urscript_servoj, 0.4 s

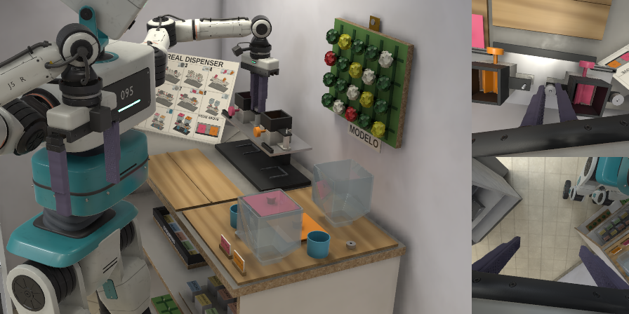R joints 153 74 -115 118 123 -113 47, 301 -346 381, 0 0 -100, 0 100 0, 128. L joints 84 118 -82 91 93 -93 38, 178 679 197, 0 0 -100, -91 42 0, 22. Torso joints 396. Base. Camera 968 -1177 908, -39 83 -40, 90 43 2
servoj([2.6774, 1.2841, -2.0136, 2.0584, 2.1415, -1.9781, 0.8260]) # right
rq_move(0) # right
servoj([1.4736, 2.0650, -1.4243, 1.5799, 1.6193, -1.6319, 0.6612]) # left
rq_move(211) # left
set_torso([0.396])
set_base([0.000, 0.000, 0.0000])

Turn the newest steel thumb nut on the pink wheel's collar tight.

servoj([2.6742, 1.2879, -2.0161, 2.0634, 2.1375, -1.9744, 0.8262]) # right
servoj([1.5067, 2.0655, -1.4431, 1.5839, 1.6045, -1.6347, -0.1588]) # left
rq_move(255) # left
set_torso([0.398])
set_base([0.000, 0.000, -0.0001])
